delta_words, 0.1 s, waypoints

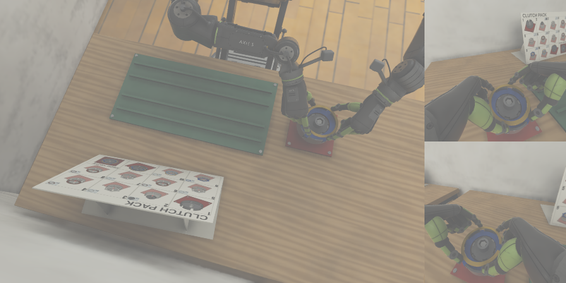R 272 794 325, 55 82 -15, -24 -1 -97, 56, tips 14 -2 124, 15 96 126, 6 44 68, -10 42 61, -21 40 55. L 337 796 307, -55 82 14, 26 1 97, 57, tips 14 3 125, 14 -96 126, 6 -43 68, -10 -41 61, -21 -40 55. Base. Camera 881, -3 95 30, 100 3 0

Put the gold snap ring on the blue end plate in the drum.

R down 4 tipright 1 close 14t502503501i501495501m500500501r500499500l500500500 L left 2 down 2 tipright 1 close 14t502496501i501504500m500500500r500501501l500500500 B500500500
